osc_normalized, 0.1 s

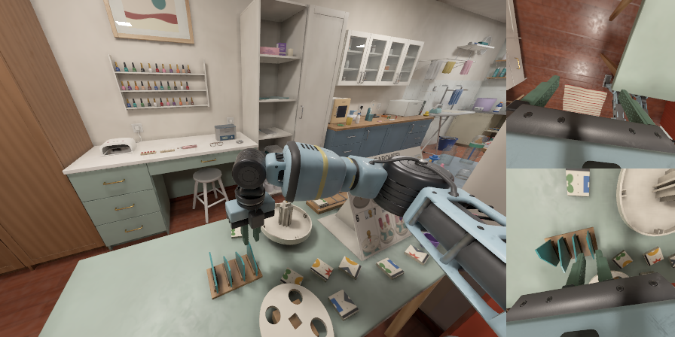R 517 -149 113, 0 -1 -100, 3 -100 1, 20. L 344 428 169, 1 0 -100, 0 -100 0, 110. Base. Camera 214 -34 478, 83 -33 -44, -37 -93 0

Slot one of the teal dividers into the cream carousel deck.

[-0.003, -0.005, -0.045, 0.000, 0.000, 0.000, 0.64, 0.000, 0.000, 0.000, 0.000, 0.000, 0.000, -1.00, 0.000, 0.000, 0.000]
